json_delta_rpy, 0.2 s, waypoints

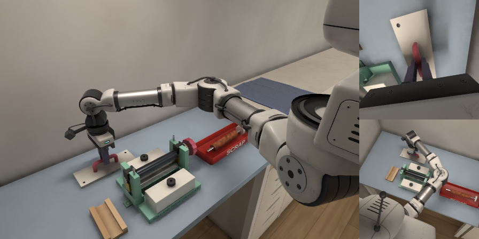R 809 159 42, 0 0 -100, 100 -1 0, 13. Base. Camera 182 360 555, 65 -57 -50, -66 -75 0

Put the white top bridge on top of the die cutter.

{"arm": {"position": {"x": -17.6, "y": -8.9, "z": 72.2}, "rotation": {"roll": 0.0, "pitch": -0.1, "yaw": 0.0}, "grip": 0.00}, "base": {"forward": -0.6, "left": -0.1, "turn_left": 0.0}}
